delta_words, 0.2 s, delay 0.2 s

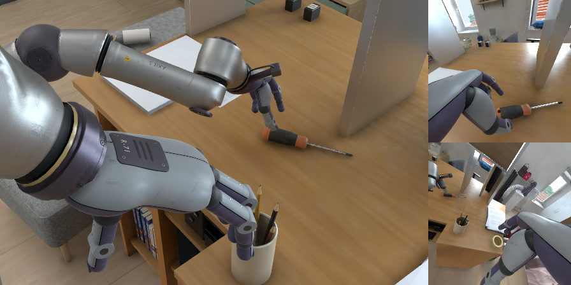R -44 367 262, 0 100 0, 95 0 33, 106, tips 16 -12 136, 28 115 137, 6 116 138, -18 116 134. L 133 686 818, 41 90 -14, -19 -7 -98, 31, tips 17 -14 137, 26 -86 138, 6 -37 98, -11 -30 88. Camera 1606, 0 68 73, 100 0 0

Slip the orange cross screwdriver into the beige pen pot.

R right 0 L right 3 down 42 away 2 tipaway 0 close 5t500497500i500505500m500500500r500500500
